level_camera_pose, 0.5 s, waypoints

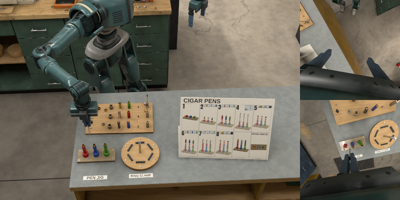R -290 1210 975, 0 100 0, 100 0 2, 5. L 225 1066 1539, 0 100 0, 58 0 81, 110. Base. Camera 1441, -1 74 68, 100 1 0
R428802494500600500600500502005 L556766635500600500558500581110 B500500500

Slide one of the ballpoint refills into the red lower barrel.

R419808488500600500600500502000
